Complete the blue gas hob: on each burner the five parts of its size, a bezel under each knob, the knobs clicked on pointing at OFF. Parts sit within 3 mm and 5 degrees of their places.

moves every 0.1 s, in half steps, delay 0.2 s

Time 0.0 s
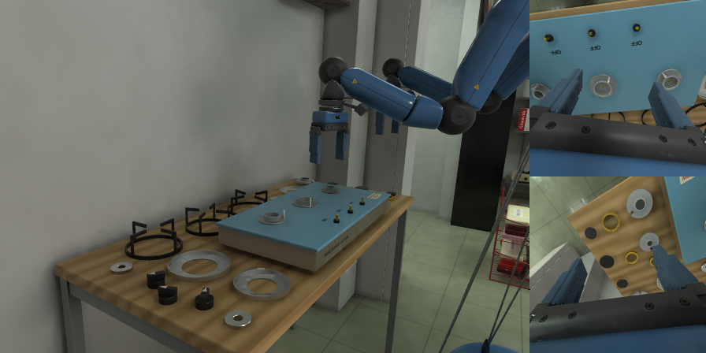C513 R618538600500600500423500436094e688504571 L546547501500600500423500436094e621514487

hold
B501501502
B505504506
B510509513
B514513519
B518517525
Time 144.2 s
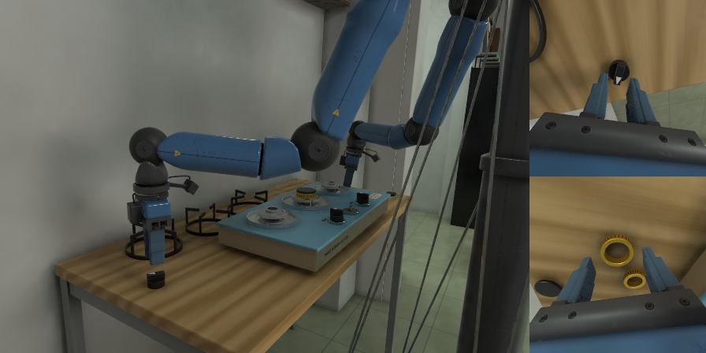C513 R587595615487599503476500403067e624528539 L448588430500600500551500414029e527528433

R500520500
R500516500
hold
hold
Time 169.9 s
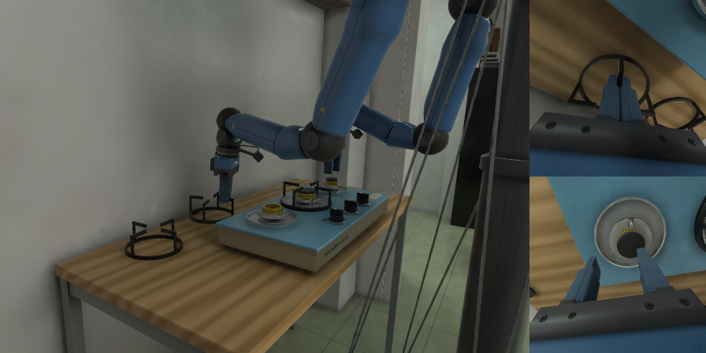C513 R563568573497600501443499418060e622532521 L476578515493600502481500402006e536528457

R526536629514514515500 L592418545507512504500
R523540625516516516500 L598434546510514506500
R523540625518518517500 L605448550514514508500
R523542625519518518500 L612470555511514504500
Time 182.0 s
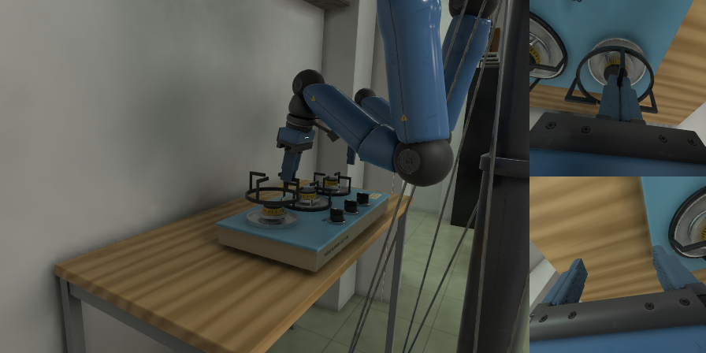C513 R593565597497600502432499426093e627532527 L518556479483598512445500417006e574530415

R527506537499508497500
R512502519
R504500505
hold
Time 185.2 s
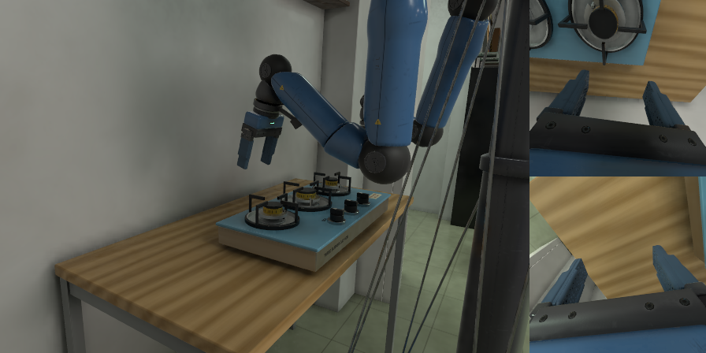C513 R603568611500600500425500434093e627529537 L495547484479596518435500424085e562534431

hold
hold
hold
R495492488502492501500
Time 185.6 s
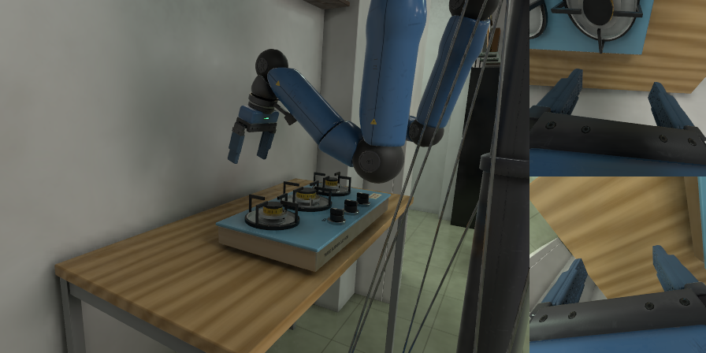C513 R603567611500600500425500434093e627529537 L492544484476595519434499425094e559534433

R489484472505480503500
R477474452507460509500
R468464437511438513500
R464462432513426517500
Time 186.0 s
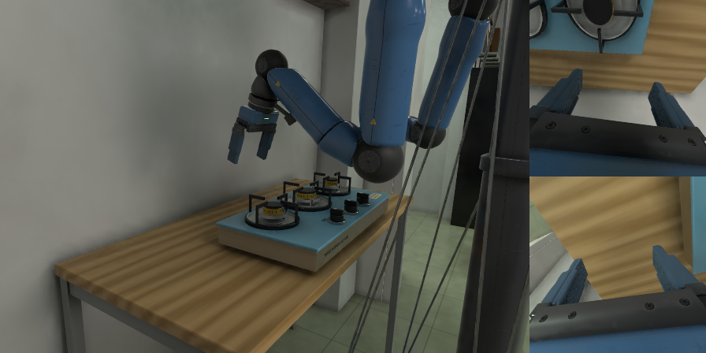C513 R601565607498600502433500426093e627530535 L492544484476595519434498425094e559534433

R465464433516422521500
R466464436516418524500
R464462435517418522500
R465462430518422520500
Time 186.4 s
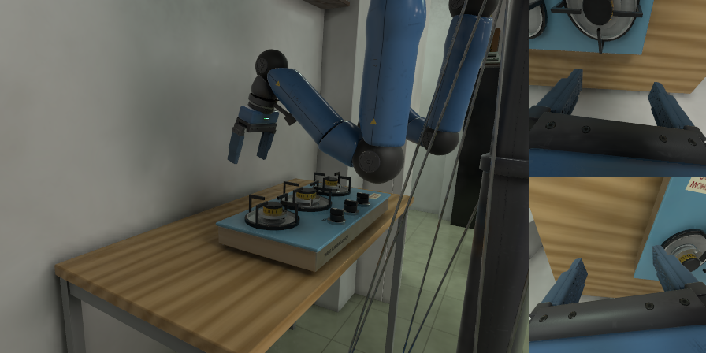C513 R594557592481598507484504401093e631533522 L492544484476595519434498425094e559534433

R466462429519430518500
R474470445513450513500
R484480465508472507500
R491492483502488504500
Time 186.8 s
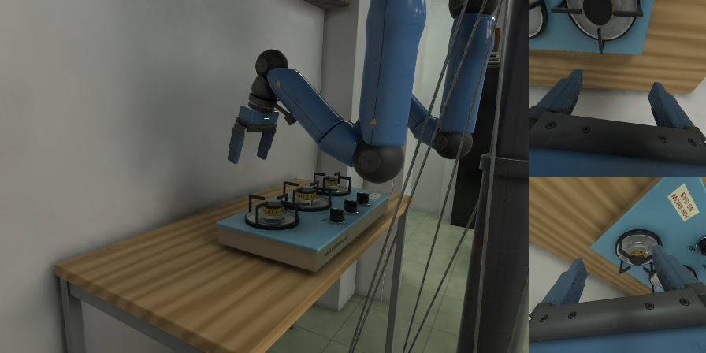C513 R586548577463593505537520409093e635534511 L492544484476595519434498425094e559534433

hold
hold
hold
hold
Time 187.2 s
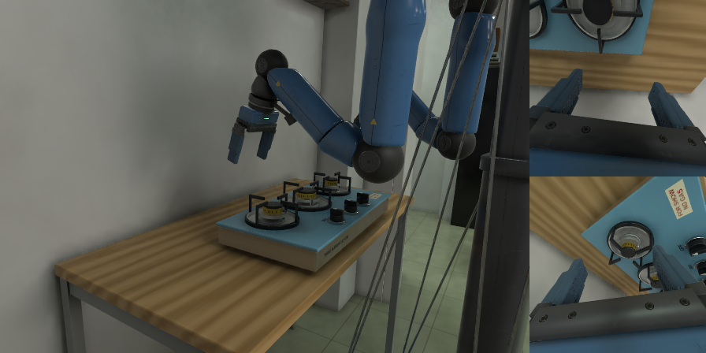C513 R585547574461592504544522413093e636534509 L492544484476595519434498425094e559534433

R500498500
hold
hold
hold
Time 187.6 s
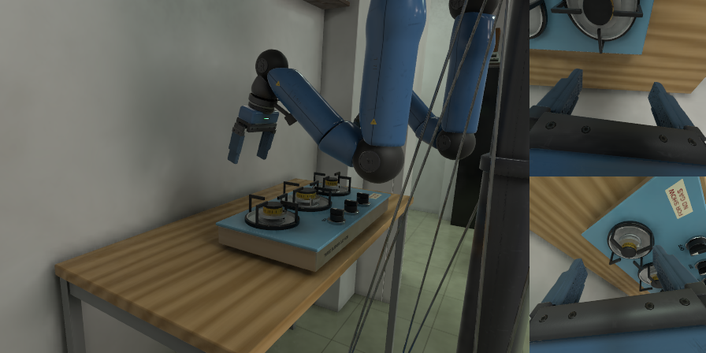C513 R585547574461592504544522413093e636534509 L492544484476595519434499425094e559534433

hold
hold
hold
hold
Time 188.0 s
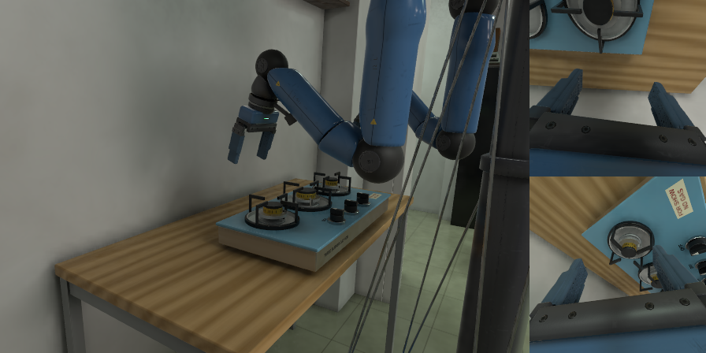C513 R585547574461592504544522413093e636534509 L492544484476595519434498425094e559534433

hold
hold
hold
hold
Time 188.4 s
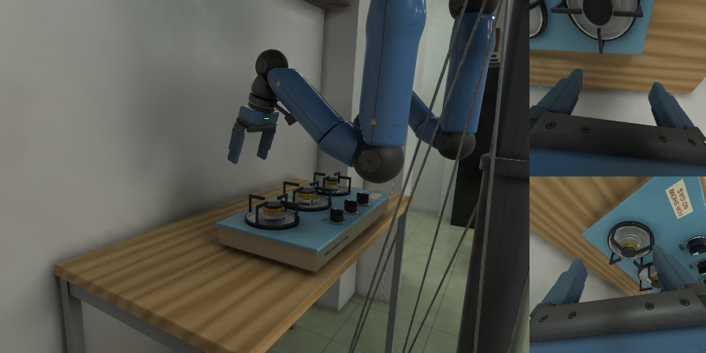C513 R585547574461592504544522413093e635534509 L492544484476595519434498425094e559534433

done
